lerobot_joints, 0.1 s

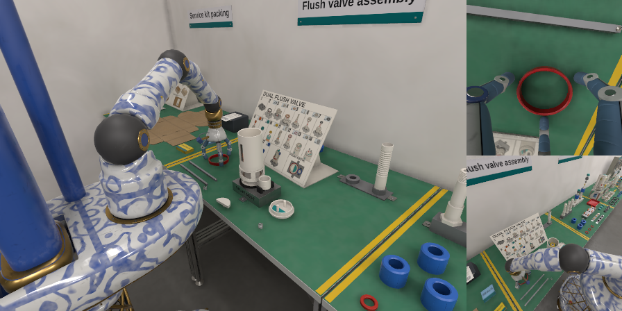R joints -41 67 -6 66 8 48 -32, 520 359 18, -1 -1 -100, 41 91 -1, 107, tips 0 -61 147, 53 31 147, -53 31 147. Torso joints 585. Base. Camera -74 -606 593, 51 73 -45, 79 -60 -8
{"j1.pos": -41.2, "j2.pos": 67.0, "j3.pos": -6.1, "j4.pos": 66.2, "j5.pos": 7.6, "j6.pos": 47.7, "j7.pos": -32.2, "grip.pos": 75, "thumb_x.pos": 0.0, "thumb_y.pos": -61.3, "thumb_z.pos": 146.7, "index_x.pos": 53.3, "index_y.pos": 30.6, "index_z.pos": 146.8, "middle_x.pos": -53.1, "middle_y.pos": 30.7, "middle_z.pos": 146.8, "t1.pos": 585.4, "forward.pos": 0.0, "left.pos": 0.0, "turn_left.pos": 0.0}

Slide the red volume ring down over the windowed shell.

{"j1.pos": -41.2, "j2.pos": 67.7, "j3.pos": -6.0, "j4.pos": 65.9, "j5.pos": 7.6, "j6.pos": 47.2, "j7.pos": -32.2, "grip.pos": 75, "thumb_x.pos": 0.0, "thumb_y.pos": -61.1, "thumb_z.pos": 146.7, "index_x.pos": 53.4, "index_y.pos": 30.5, "index_z.pos": 146.7, "middle_x.pos": -53.7, "middle_y.pos": 30.9, "middle_z.pos": 146.8, "t1.pos": 585.4, "forward.pos": 0.1, "left.pos": -0.1, "turn_left.pos": 0.0}
